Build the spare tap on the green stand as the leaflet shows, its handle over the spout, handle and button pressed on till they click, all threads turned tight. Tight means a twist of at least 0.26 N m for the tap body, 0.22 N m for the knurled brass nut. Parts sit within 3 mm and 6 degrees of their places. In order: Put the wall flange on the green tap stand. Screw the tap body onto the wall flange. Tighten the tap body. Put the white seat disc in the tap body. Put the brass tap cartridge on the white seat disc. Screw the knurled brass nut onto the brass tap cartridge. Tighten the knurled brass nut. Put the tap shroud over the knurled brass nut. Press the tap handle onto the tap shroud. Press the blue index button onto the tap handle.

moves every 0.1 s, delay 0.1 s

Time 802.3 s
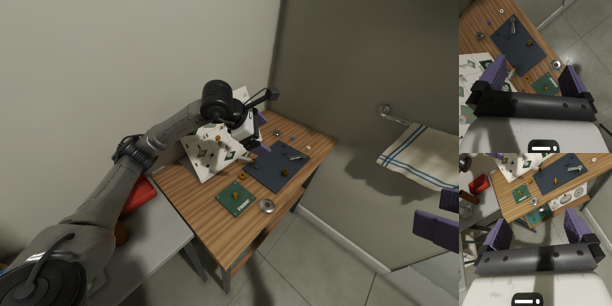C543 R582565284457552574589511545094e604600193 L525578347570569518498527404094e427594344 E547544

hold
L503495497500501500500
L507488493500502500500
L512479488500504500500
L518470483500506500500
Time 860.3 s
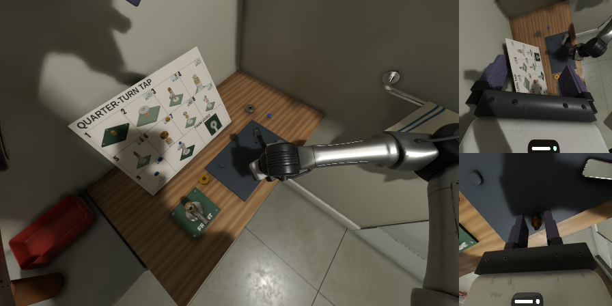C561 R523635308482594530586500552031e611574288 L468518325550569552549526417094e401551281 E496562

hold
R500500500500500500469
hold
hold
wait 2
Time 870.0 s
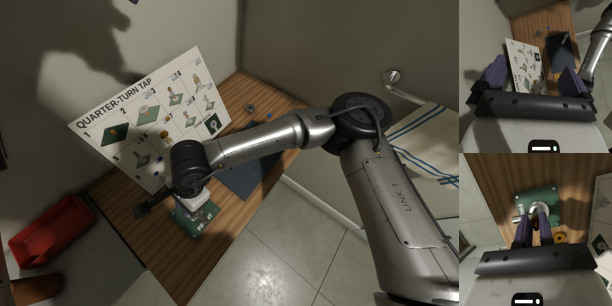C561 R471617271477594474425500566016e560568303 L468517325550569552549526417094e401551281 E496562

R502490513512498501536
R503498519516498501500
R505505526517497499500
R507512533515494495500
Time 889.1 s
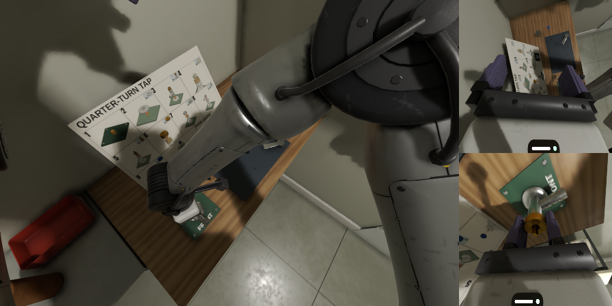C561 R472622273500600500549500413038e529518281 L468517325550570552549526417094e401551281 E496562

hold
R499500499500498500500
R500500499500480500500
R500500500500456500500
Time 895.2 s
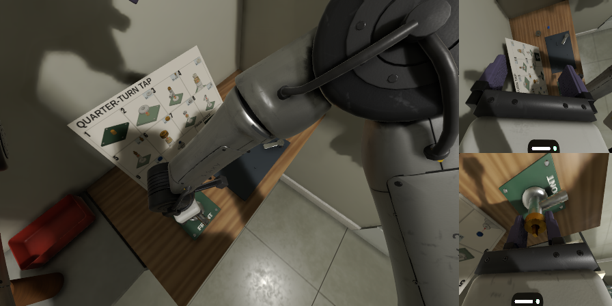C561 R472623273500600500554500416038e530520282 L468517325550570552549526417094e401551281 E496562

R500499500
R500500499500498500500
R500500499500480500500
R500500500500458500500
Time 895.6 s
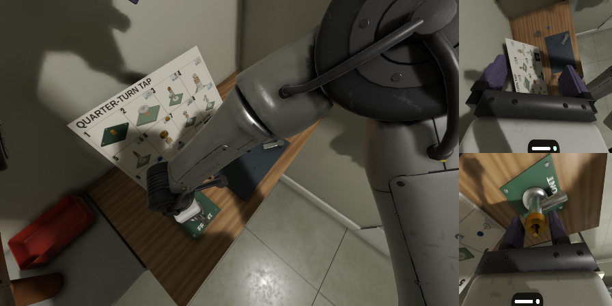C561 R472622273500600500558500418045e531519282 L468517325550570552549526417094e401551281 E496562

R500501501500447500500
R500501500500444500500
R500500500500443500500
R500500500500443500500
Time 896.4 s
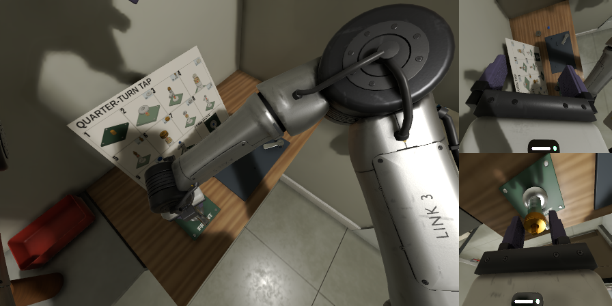C561 R472622273500600500578500563045e539534293 L468517325550569552549526417094e401551281 E496562

R500500500499444500500
R500500500500444500500
R500501500500443500500
R500500500500443500500e503509504
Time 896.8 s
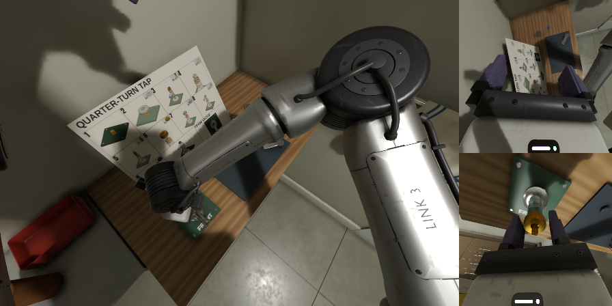C561 R472622273500600500504500600045e541539295 L468517325550569552549526417094e401551280 E496562

R500500500500444500500
R500500500500444500500
R500501500499443500500
R500500500499443500500e502508502
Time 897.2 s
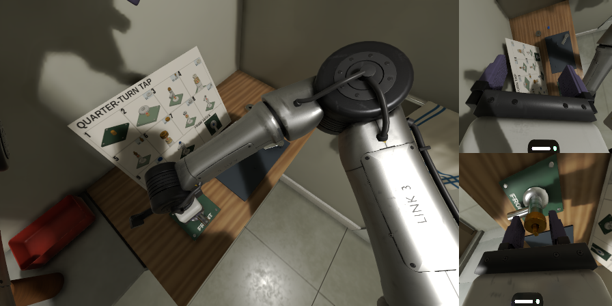C561 R472623273500600500428500569045e543544297 L468518325550569552549526417094e401551281 E496562

R500500500500444500500
R500500500500444500500
R500500500500443500500
R500501500500443500500e501507502
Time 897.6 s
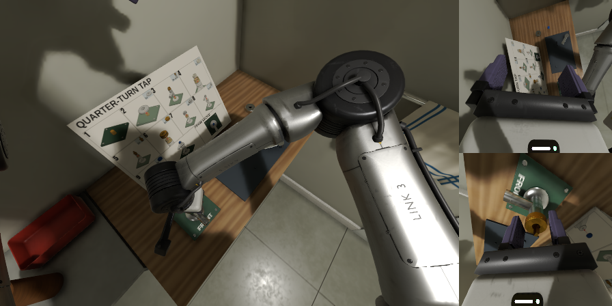C561 R472622273500600500400500502045e544548298 L468517325550570552549526417094e401551281 E496562

R500501500500444500500
R500500500500445500495
R500500500500462500500
R500500500500485500500
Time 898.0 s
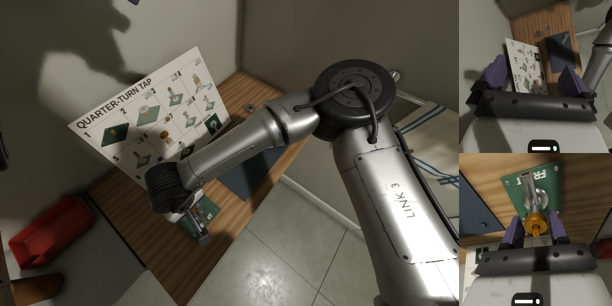C561 R472623273500600500438500422045e545551299 L468518325550569552549526417094e401551281 E496562

hold
hold
R500500500500500500495
hold
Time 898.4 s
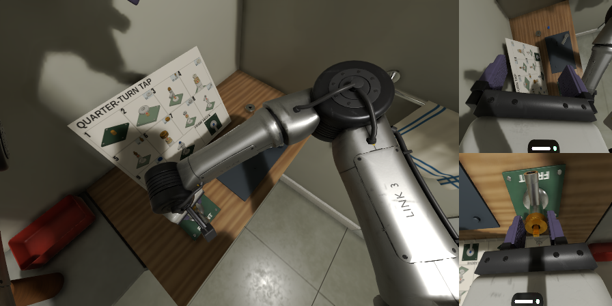C561 R472623273500600500443500418037e545552300 L468518325550569552549526417094e401551281 E496562

R501500500500500500495
hold
R501500500500500500495
hold
R501500500500500500504
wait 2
R501500500500524500500e498493498
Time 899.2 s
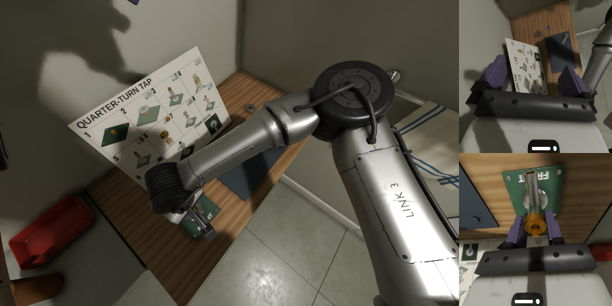C561 R472623272500600500443500418035e545552300 L468517325550570552549526417094e401551281 E496562

R501500500500547500500
R501500500500556500500
R501500501500557500500
R501500501500557500500e499492498
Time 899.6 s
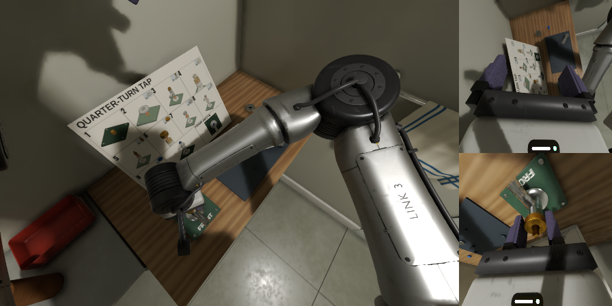C561 R472623272500600500405500470035e544549299 L468517325550570552549526417094e401551281 E496562

R501499501500557500500
R501499501500557500500
R501499501500557500500e498490497
R501499501500557499500
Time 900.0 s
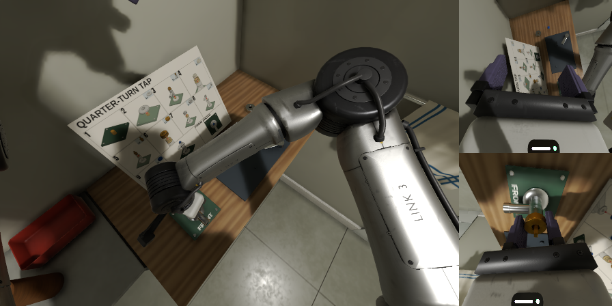C561 R472623273500600500409500542035e544547298 L468517325550570552549526417094e401551281 E496562

R501499501500557499500
R501499501500557499500
R501499501500557500500e495487495
R501499500500557500500
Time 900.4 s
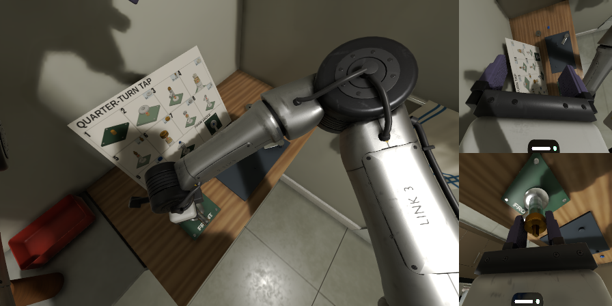C561 R472623273500600500481500598035e542543297 L468517325550570552549526417094e401551281 E496562

R501499500500557499500
R501499500500557499500
R501499500500557499500
R501498500501557500500e493483491
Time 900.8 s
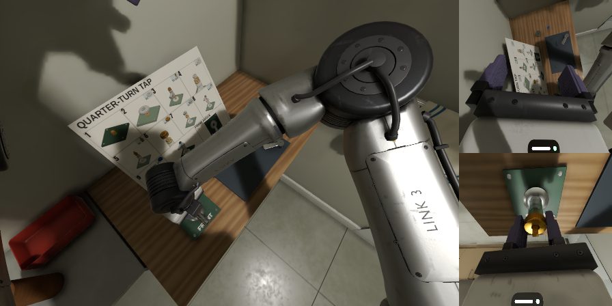C561 R472623273500600500561500579035e540538295 L468518325550570552549526417094e401551281 E496562

R501498500501557500500
R501498500500557499500
R501498500500556499500
R501498500500556499500e490481488
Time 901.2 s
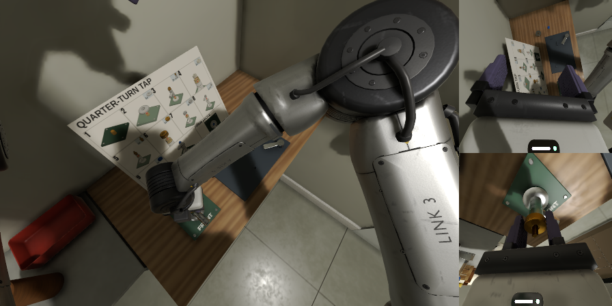C561 R472623273500600500599500516035e538532291 L468517325550570552549526417094e401551281 E496562

R501498500500556499500
R501498500500557499500
R501498501500553500504
R501499501500533499500
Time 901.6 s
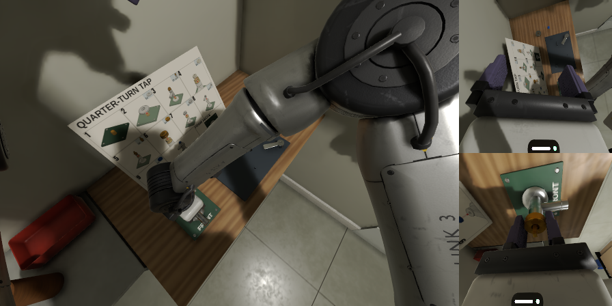C561 R472623273500600500572500430035e533524286 L468517325550569552549526417094e401551281 E496562

R500499500500513499500
R500499500
R500499500500501500500
hold
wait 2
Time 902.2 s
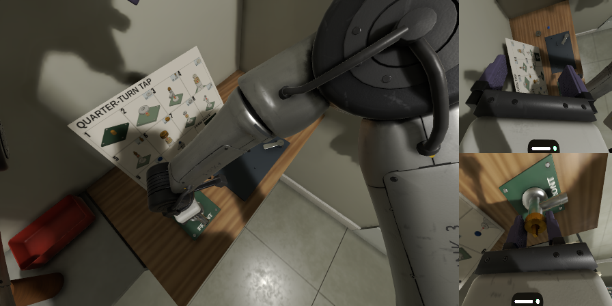C561 R472623273500600500557499418036e531522284 L468517325550569552549526417094e401551281 E496562

hold
R500498500
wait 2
R500498500500502500500
R500498500500503500500
R500498500500504500500
R500498500500504500500
R500498500500504500500
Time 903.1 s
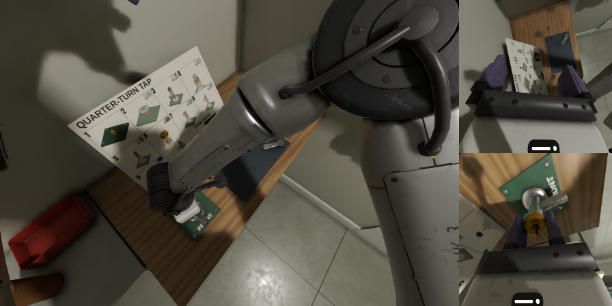C561 R472623273500600500554499416036e531521284 L468517325550569552549526417094e401551281 E496562

R500498500500504500500
R500499500500504500500
R500499500500504500500
hold
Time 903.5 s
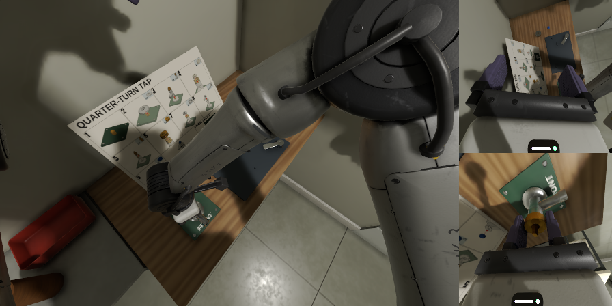C561 R472623273500600500550500413036e531521283 L468517325550569552549526417094e401551281 E496562

hold
R500499500500501500510
hold
hold
hold
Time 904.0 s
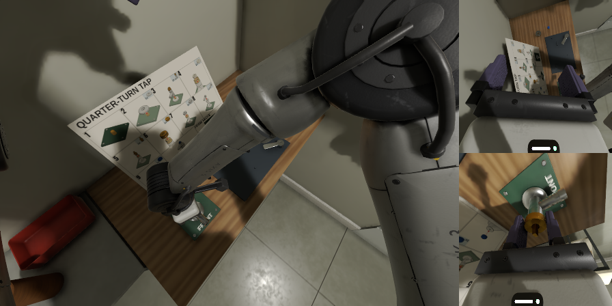C561 R472623273500600500548500412036e531521283 L468518325550569552549526417094e401551281 E496562

hold
hold
R501500500500498500500
R500500500500485500500
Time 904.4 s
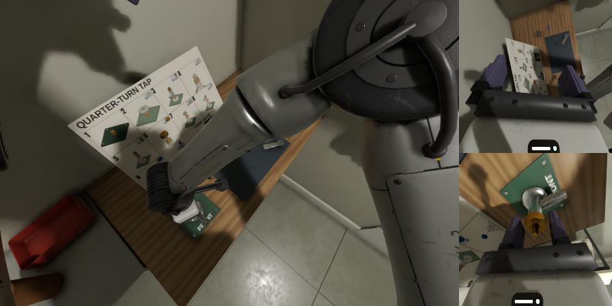C561 R472622273500600500547500412046e531520283 L468518325550569552549526417094e401551281 E496562

R500501500500472500500
R500501501500467500500
R500500500500468500460
R500500500500480500460
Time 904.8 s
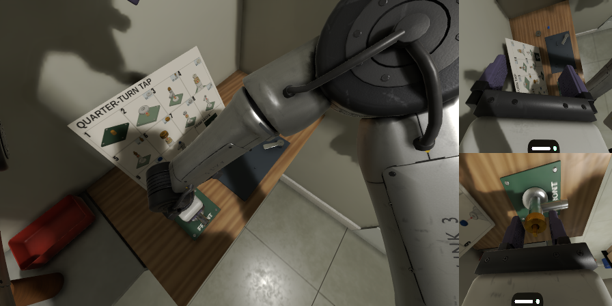C561 R472623273500600500578500438046e533524286 L468518325550569552549526417094e401551281 E496562

R500500500500493500460
hold
R500500500500500500460
R500500500500500500464
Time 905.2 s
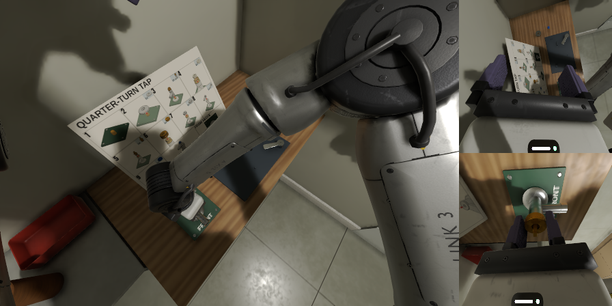C561 R472623273500600500585500448036e534525287 L468518325550569552549526417094e401551281 E496562

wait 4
R500501500
hold
hold
R500501500500501500500
R500501500500502500500
R500501500500503500500
R500501500500504500500
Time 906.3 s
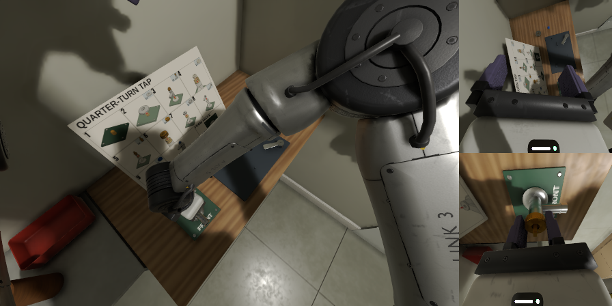C561 R472623273500600500585500447035e534525287 L468518325550569552549526417094e401551281 E496562

hold
R500501500500502500500
R500501500500502500500
R500501500500502500500
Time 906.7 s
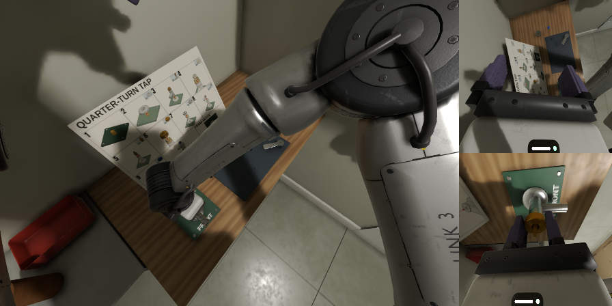C561 R472623273500600500583500445035e534525287 L468518325550569552549526417094e401551281 E496562

R500501500500502500500
R500501500500502500500
R500501500500503500500
R500501500500504500500
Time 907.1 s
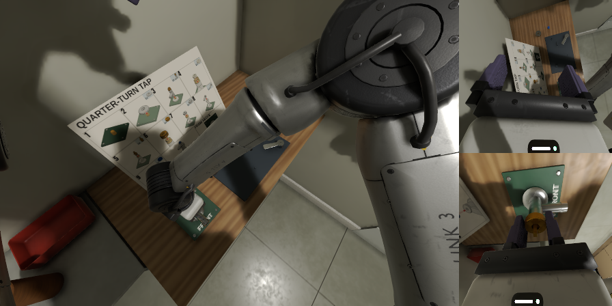C561 R472623273500600500582500443035e534525287 L468517325550569552549526417094e401551281 E496562

R500501500500504500500
R500501500500503500500
R500501500500503500500
R500501500500503500500
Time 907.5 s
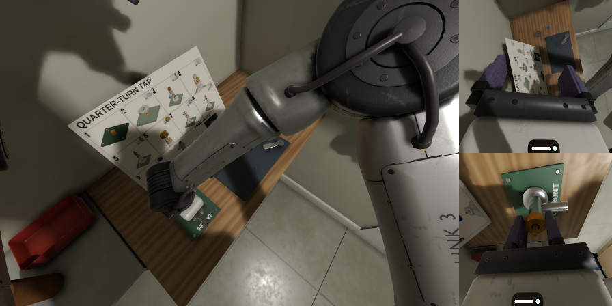C561 R472623273500600499580500439035e534525287 L468517325550569552549526417094e401551280 E496562

R500501500501504500500
hold
R500501500500502500500
R500501500500502500500
